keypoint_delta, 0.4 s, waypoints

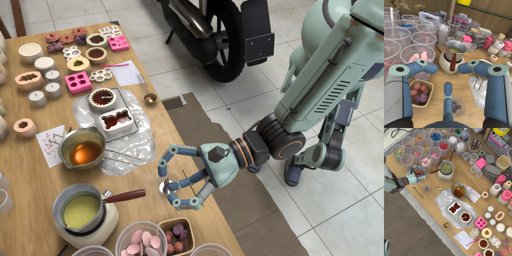R -4 490 209, -89 32 -34, -25 29 93, 42, tips 0 -29 132, 25 15 132, -25 15 132. Camera 657, 8 80 59, 99 -10 0

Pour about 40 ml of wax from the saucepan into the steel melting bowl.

R494540502496435493489464488t500500500i500500500m500500500
